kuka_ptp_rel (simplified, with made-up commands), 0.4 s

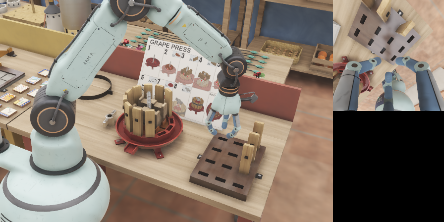R joints 54 27 99 8 50 114, 292 -407 192, 0 1 -100, -99 -13 -1, 38, tips 0 -27 147, 23 14 146, -23 13 146. Torso joints 291. Base. Camera -660 -647 946, 74 35 -58, 44 -90 2

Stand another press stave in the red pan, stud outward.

PTP_REL {A1 3.95, A2 10.53, A3 -15.72, A4 -0.46, A5 5.57, A6 3.47}
GRIP(38.8)
